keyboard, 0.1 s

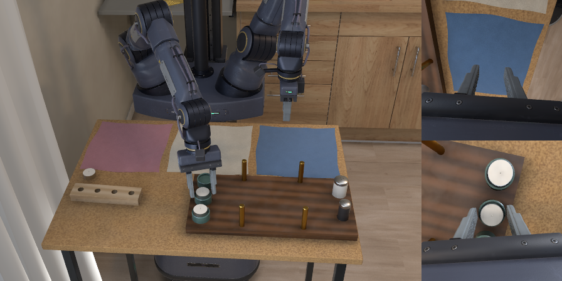R -53 966 1028, 5 96 -27, -98 0 -20, 50. L 198 880 1269, 0 100 0, 10 0 100, 41. Base. Camera 1026, -2 61 79, 100 3 0

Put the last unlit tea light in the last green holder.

R> r5
